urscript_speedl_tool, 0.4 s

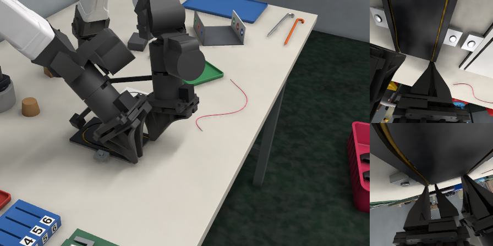R -59 557 656, 68 70 -23, 41 -11 90, 16. L -29 556 723, 13 97 -22, 41 15 90, 1. Camera 572, 4 58 81, 100 -7 0

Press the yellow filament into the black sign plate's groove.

speedl(in_tool([0.000, 0.000, 0.001, 0.00, -0.01, 0.00]), a=5) # right
rq_move(201) # right
speedl(in_tool([-0.003, 0.002, 0.002, -0.01, -0.03, 0.00]), a=5) # left
rq_move(200) # left
